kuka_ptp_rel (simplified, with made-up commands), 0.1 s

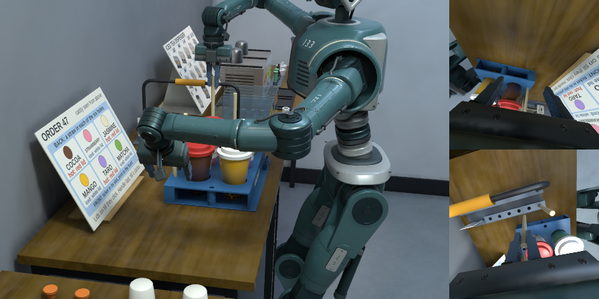R joints 123 53 -116 120 -73 82 -18, 382 -216 234, 1 -1 -100, -99 17 -1, 11. L joints 70 62 -72 82 -65 85 -83, 470 301 147, -11 -56 -82, 98 -18 -1, 83. Torso joints 451. Base. Camera 325 1662 769, 1 -93 -38, -100 -1 1

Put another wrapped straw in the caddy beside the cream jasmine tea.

R: PTP_REL {A1 -1.35, A2 -4.11, A3 0.97, A4 -4.07, A5 0.76, A6 -0.32, A7 -0.04}
R: GRIP(9.7)
